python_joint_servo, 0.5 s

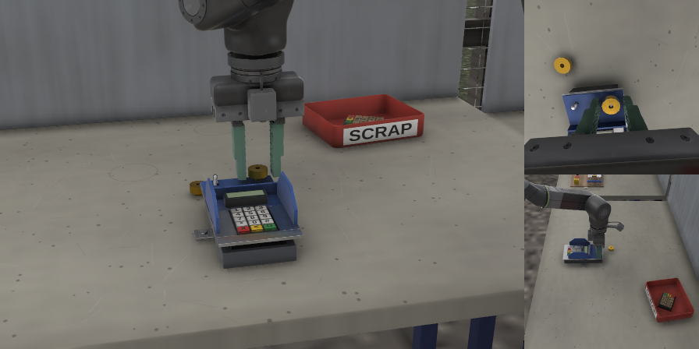R joints -10 38 76 0 66 -145, 601 23 56, 0 0 -100, -44 -90 0, 34. Torso joints 384. Base. Camera -78 519 390, 74 -55 -38, -60 -80 -1
arm.servo_j([-0.166, 0.669, 1.323, -0.005, 1.148, -2.522])
arm.gripper.move(0.034)
torso.move(0.384)
base.move(0.000, 0.000, 0.000)

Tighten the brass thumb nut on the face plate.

arm.servo_j([-0.165, 0.670, 1.322, -0.005, 1.150, -2.527])
arm.gripper.move(0.000)
